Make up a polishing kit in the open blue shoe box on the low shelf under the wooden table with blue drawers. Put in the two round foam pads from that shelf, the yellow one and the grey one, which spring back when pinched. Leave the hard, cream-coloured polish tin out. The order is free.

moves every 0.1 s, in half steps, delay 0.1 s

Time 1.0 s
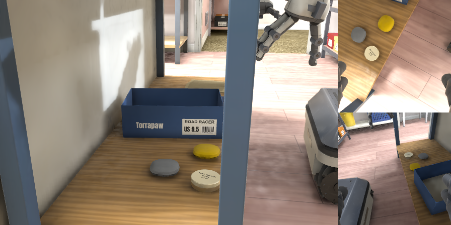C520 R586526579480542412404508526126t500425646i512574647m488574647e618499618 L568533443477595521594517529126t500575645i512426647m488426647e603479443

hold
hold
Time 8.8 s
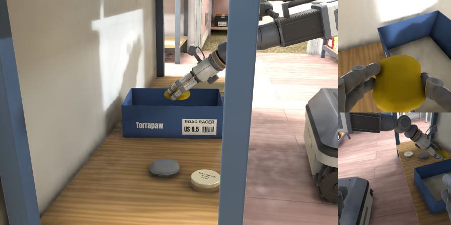C520 R586527579480542412404508526126t500425646i512574647m488574647e618500618 L508571512429565527544510589054t500541646i512472647m488468647e575524493

L450530587
L450548577500502500500
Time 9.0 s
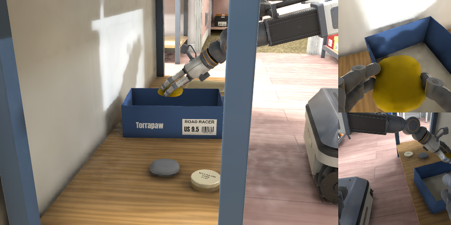C520 R586527579480542412404508526126t500425646i512574647m488574647e618500618 L502573522429565528545511588054t500541646i512472647m488468647e569525501

L447566562499500496500
L446576547499498496500
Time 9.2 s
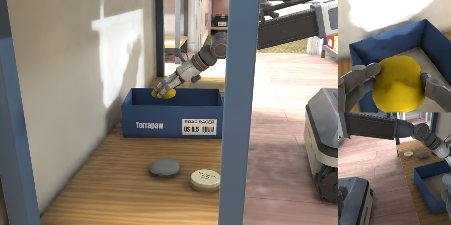C520 R586527579480542412404508526126t500425646i512574647m488574647e618500618 L497578531430565528546511588054t500541646i512472647m488468647e563530508

L446582535499496496500
L450582524501496496500
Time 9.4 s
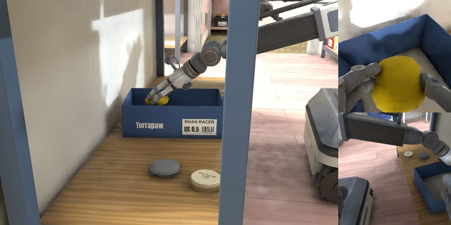C520 R586527579480542412404508526126t500425646i512574647m488574647e618500618 L491586536431567527545511588054t500541646i512472647m488468647e556537514

L462570514501496496500
L475554507499496496500
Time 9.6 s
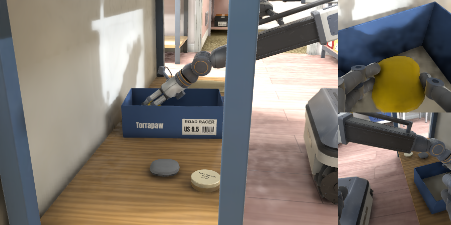C520 R586527579480542412404508526126t500425646i512574647m488574647e618500618 L485596539431568526544510589054t500541646i512472647m488468647e550545517

L488538502
L494524501
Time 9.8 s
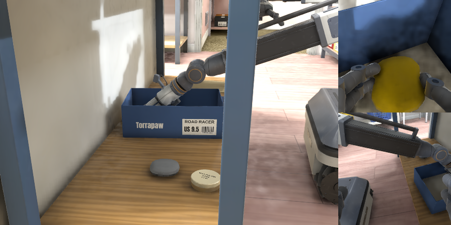C520 R586527579480542412404508526126t500425646i512574647m488574647e618500618 L482603540432569525543510590054t500541646i512472647m488468647e545552519

L498510500
hold
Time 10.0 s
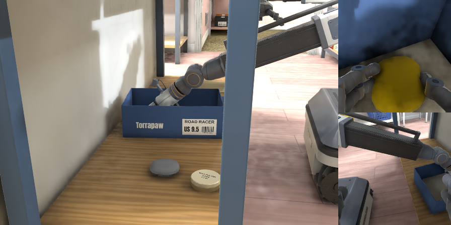C520 R586527579480542412404508526126t500425646i512574647m488574647e618500618 L481605540432569525543510590054t500541646i512472647m488468647e545553519

hold
hold
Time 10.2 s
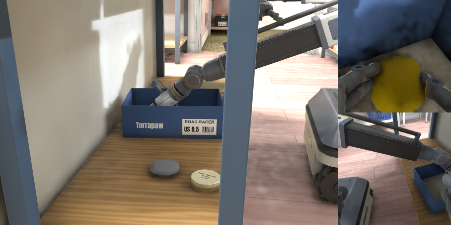C520 R586527579480542412404508526126t500425646i512574647m488574647e618500618 L481606540432569525543510590054t500541646i512472647m488468647e545553519

Lt500499500i500497500m500501499
Lt500506500i500487501m500491500
Lt500514501i500475501m500480500
Lt500515500i500474500m500478500
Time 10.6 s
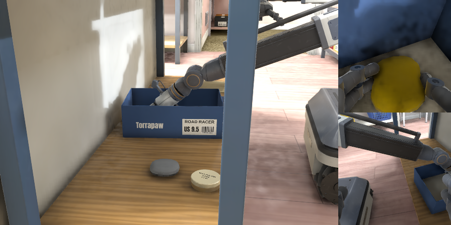C520 R586527579480542412404508526126t500425646i512574647m488574647e618500618 L481606540432569525543510590063t500544646i512466647m488463647e545553519

Lt500513500m500481499
Lt500506499m500491499
